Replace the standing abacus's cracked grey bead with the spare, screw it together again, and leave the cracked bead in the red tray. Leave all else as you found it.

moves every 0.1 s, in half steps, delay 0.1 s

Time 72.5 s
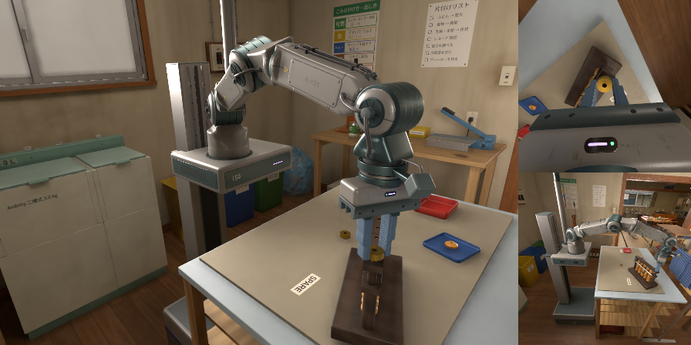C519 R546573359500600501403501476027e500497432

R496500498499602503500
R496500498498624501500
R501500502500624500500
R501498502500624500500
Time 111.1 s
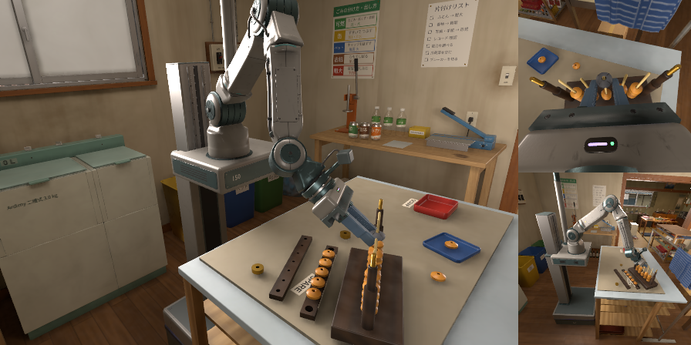C519 R556578384570565469460500408028e511469455

R522430522501496502500
R541440546501492502500
R561462569503488505500
R572486580505484509500
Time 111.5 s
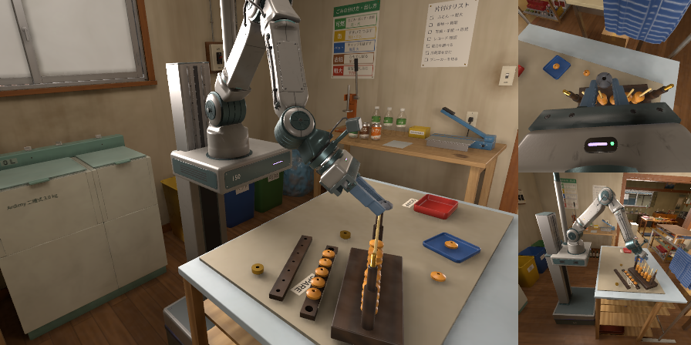C519 R563566393570566473464500407027e510460465

R580504585503478510500
R578512586503476510500
R575520588504476511500e537502532
R576522587503476512500
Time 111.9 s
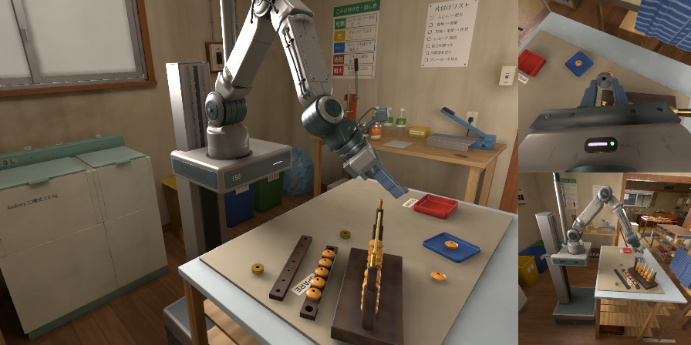C519 R579567411568572486480500402027e516459472

R575528586501476513500
R574530584502478511500
R572532583502478511500
R573532585500476512500
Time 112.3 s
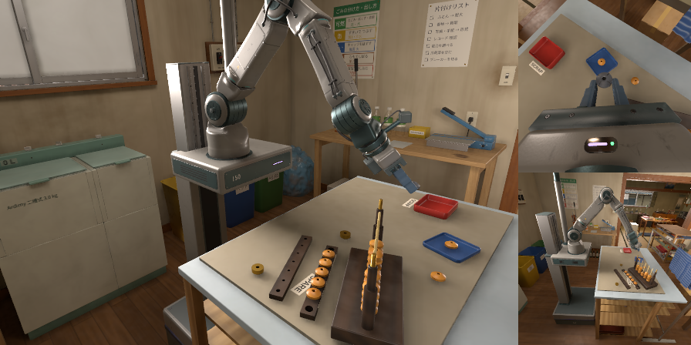C519 R595574429563578498496500400027e524461477

R572534583500476512500
R572536583500476512500
R571540582500478512500
R570540580498478513500
